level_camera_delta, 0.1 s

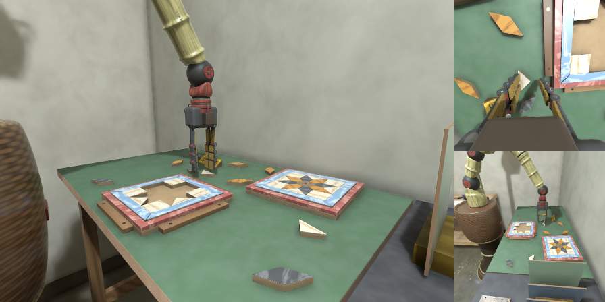R -79 194 739, 0 100 -1, -76 -1 -65, 45. Camera 1059, 0 20 98, 100 0 0

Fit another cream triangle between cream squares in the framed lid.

R506509511502501500500
